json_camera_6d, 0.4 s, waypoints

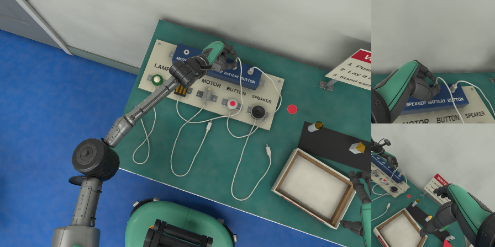R 372 173 675, 6 -16 99, 13 -98 -17, 96, tips 15 -12 123, 21 106 124, 4 106 125, -13 107 122, -28 104 102. L 156 -202 967, 71 19 68, -14 98 -13, 4, tips 21 -37 122, 15 -66 126, 6 -45 63, -10 -43 56, -22 -42 51. Base. Camera 994, -1 -19 -98
{"right": {"position": [0.372, 0.173, 0.675], "rotation": [-0.990, -0.139, 0.037, 0.131, -0.977, -0.166], "gripper": 0.096, "thumb": [0.015, -0.012, 0.123], "index": [0.021, 0.106, 0.124], "middle": [0.004, 0.106, 0.125], "ring": [-0.013, 0.107, 0.122], "little": [-0.028, 0.104, 0.102]}, "left": {"position": [0.156, -0.202, 0.967], "rotation": [0.694, 0.009, -0.720, -0.145, 0.981, -0.128], "gripper": 0.004, "thumb": [0.021, -0.037, 0.122], "index": [0.015, -0.066, 0.126], "middle": [0.006, -0.045, 0.063], "ring": [-0.010, -0.043, 0.056], "little": [-0.022, -0.042, 0.051]}, "base": [0.000, 0.000, 0.000]}

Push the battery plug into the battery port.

{"right": {"position": [0.372, 0.173, 0.675], "rotation": [-0.990, -0.139, 0.037, 0.131, -0.978, -0.165], "gripper": 0.096, "thumb": [0.015, -0.012, 0.123], "index": [0.021, 0.106, 0.124], "middle": [0.004, 0.106, 0.125], "ring": [-0.013, 0.107, 0.122], "little": [-0.028, 0.104, 0.102]}, "left": {"position": [0.156, -0.204, 0.962], "rotation": [0.696, -0.028, -0.718, -0.145, 0.973, -0.178], "gripper": 0.004, "thumb": [0.020, -0.036, 0.122], "index": [0.015, -0.066, 0.126], "middle": [0.006, -0.045, 0.065], "ring": [-0.010, -0.042, 0.058], "little": [-0.022, -0.041, 0.051]}, "base": [0.000, 0.000, 0.000]}
